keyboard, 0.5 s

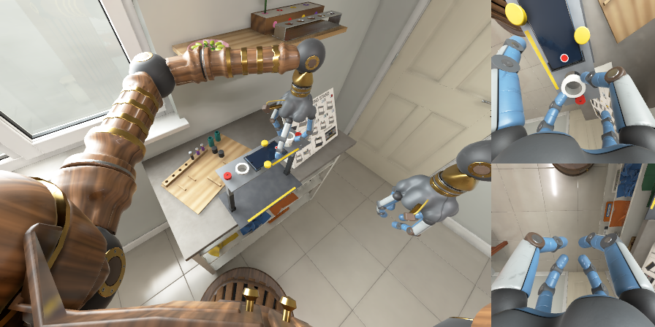R 479 559 221, 0 100 0, 19 0 98, 38, tips 0 -29 179, 28 0 179, 0 29 178, -28 0 179. L 168 485 515, 0 100 0, -88 0 47, 45, tips 0 33 178, 116 0 177, 0 -31 178, -116 0 177. Base. Camera 808, 0 79 61, 100 0 0

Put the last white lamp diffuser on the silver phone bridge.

L> f9 s1 x15
